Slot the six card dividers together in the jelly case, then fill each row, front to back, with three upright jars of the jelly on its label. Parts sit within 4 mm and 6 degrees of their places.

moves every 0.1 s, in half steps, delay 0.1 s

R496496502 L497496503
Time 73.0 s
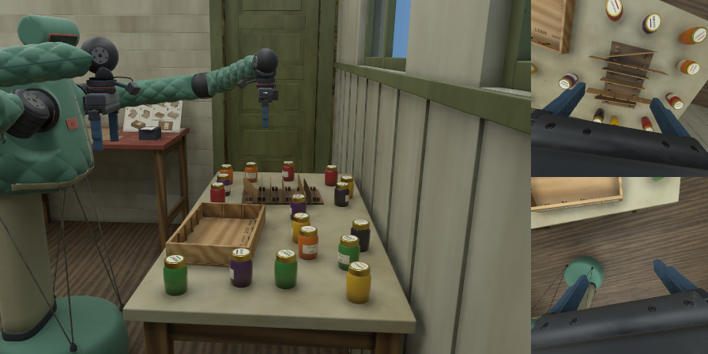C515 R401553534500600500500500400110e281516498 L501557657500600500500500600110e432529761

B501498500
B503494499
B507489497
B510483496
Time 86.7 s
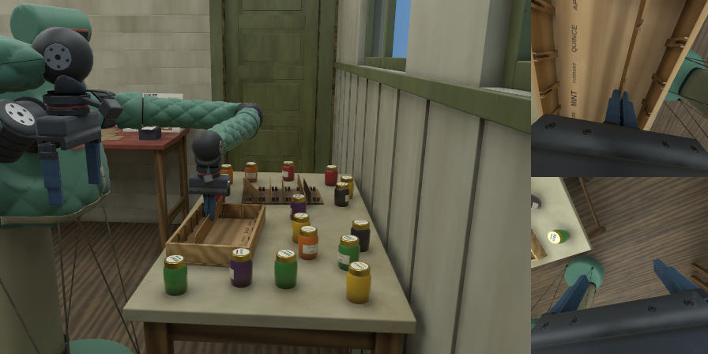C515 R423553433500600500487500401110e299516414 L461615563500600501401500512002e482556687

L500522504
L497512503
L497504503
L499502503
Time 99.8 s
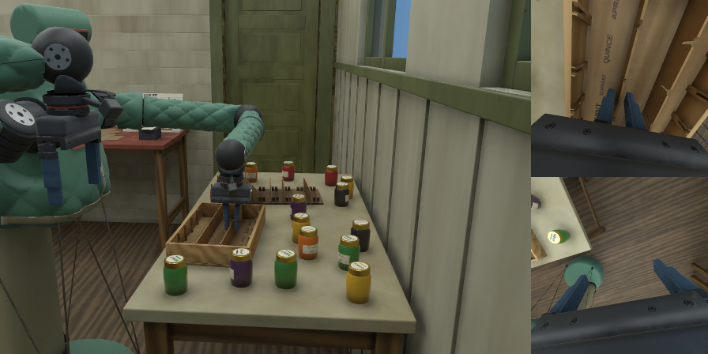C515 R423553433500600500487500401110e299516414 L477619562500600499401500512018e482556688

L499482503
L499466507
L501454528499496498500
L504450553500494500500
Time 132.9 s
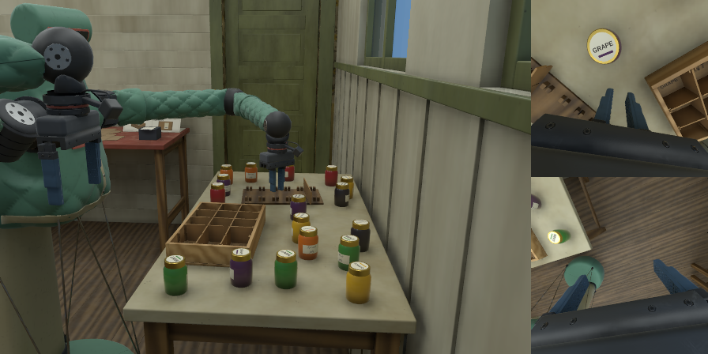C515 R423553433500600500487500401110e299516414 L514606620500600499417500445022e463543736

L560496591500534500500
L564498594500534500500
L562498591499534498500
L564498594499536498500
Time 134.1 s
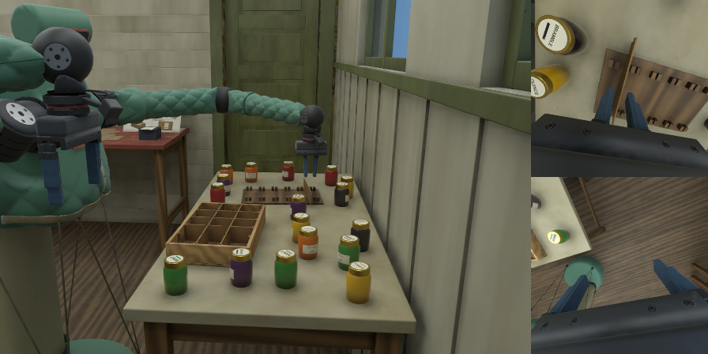C515 R423553433500600500487500401110e299515414 L542606660500600500400500495022e453543750

hold
hold
L495506504
L494516507
L490530511
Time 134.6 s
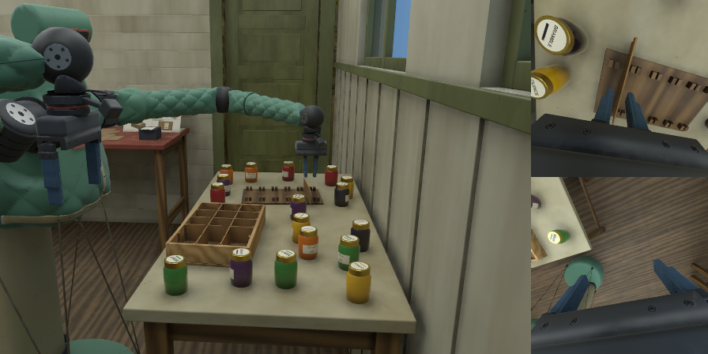C515 R423553433500600500487500401110e299515414 L542607660500600500400500495022e452544750

L488538512
L491540509
L497536503
L498528501
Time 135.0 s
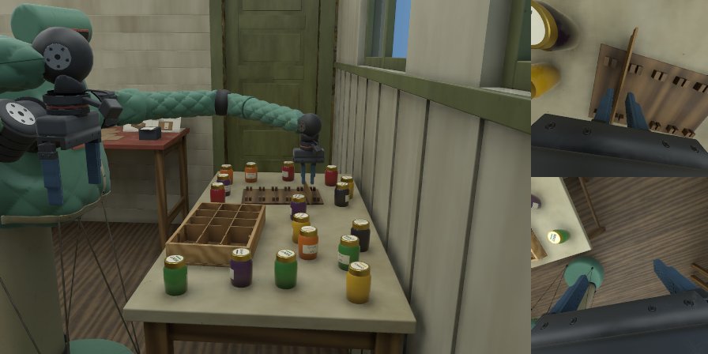C515 R423553433500600500487500401110e299515414 L540615662500600500400500495022e451548751

L498518501
L499506503497502499500
hold
L497498503500500500500
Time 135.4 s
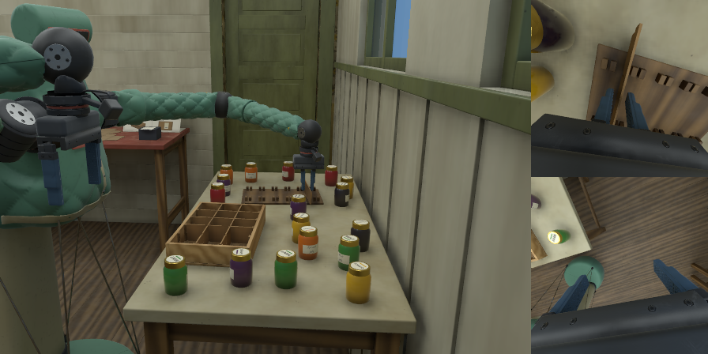C515 R423553433500600500487500401110e299515414 L540619662500600499400500496022e451549751

L496498502500500500478
L498498501
hold
hold
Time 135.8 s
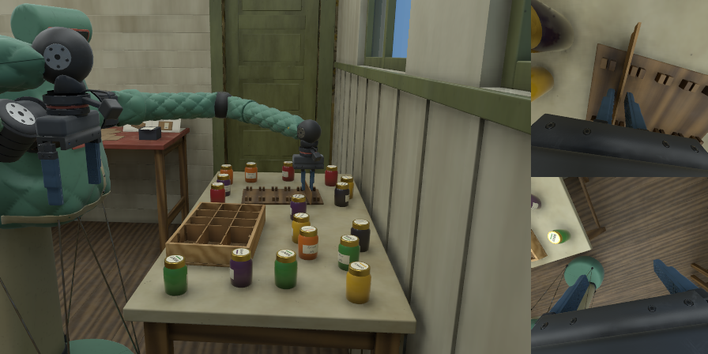C515 R423553433500600500487500401110e299515414 L540619662500600499400500496002e451549751

hold
hold
L499484503
L498468501
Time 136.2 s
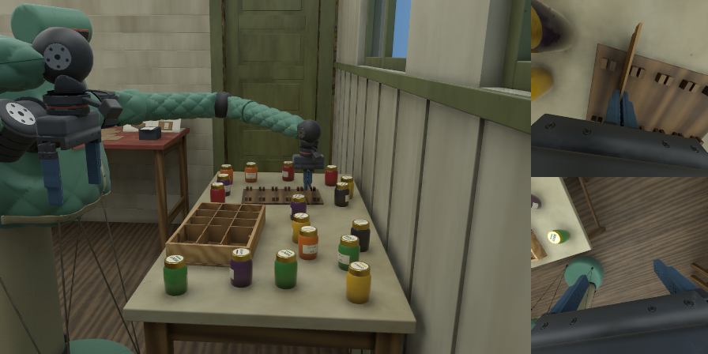C515 R423553433500600500487500401110e299515414 L540618662500600499400500496002e451549751

L497442497500498500500
L492420492500496500500e509468491
L483412477500492500500
L471422458500486500500
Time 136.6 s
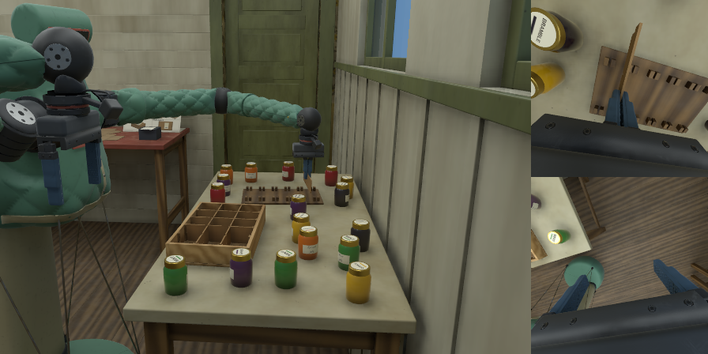C515 R423553433500600500487500401110e299515414 L539603659500600499400500493002e451542751

L459450437500478500500
L452474421500474500500
L445490411501472502500e532492459
L444496413501470502500
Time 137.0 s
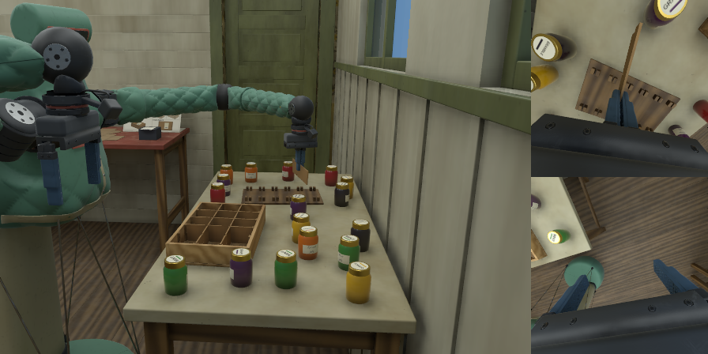C515 R423553433500600500487500401110e299516414 L529596643500600500403500474002e456539746

L443496411500470500500
L444496413498470501500
L443498411498470501500
L442498410500470500500e540498438
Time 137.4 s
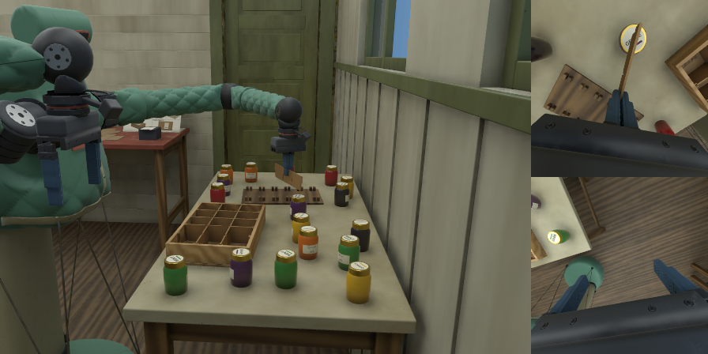C515 R423553433500600500487500401110e299516414 L517596623500600500412500453002e462539737

L445498411500470500500e540496436
L444498409498470501500e539500435
L443498411498470501500e537498431
L444496413499470498500
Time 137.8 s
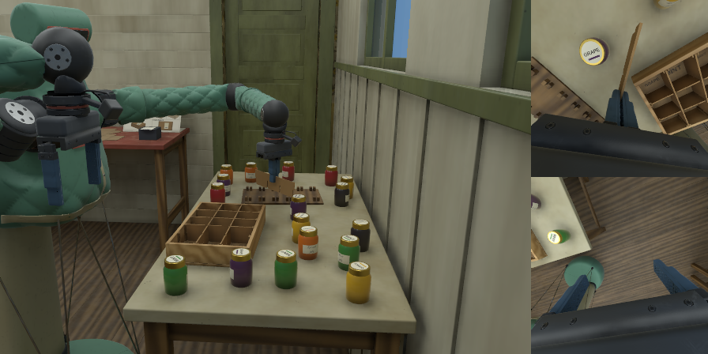C515 R423553433500600500487500401110e299515414 L505596603500600500425500434002e470537724

L443496411500470500500
L443496411500472500500
L444498413500472500500
L443498411498470501500
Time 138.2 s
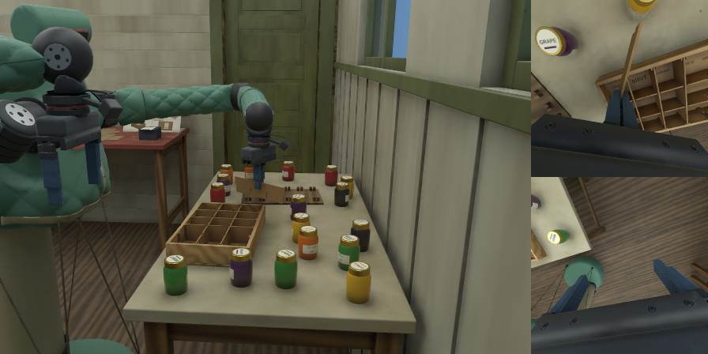C515 R423553433500600500487500401110e299516414 L495596585500600500439501421002e475537713

L446498412498470501500
L443498411500470500500e527498407
L442498410499470498500e523494400
L446496412499470498500e519498400
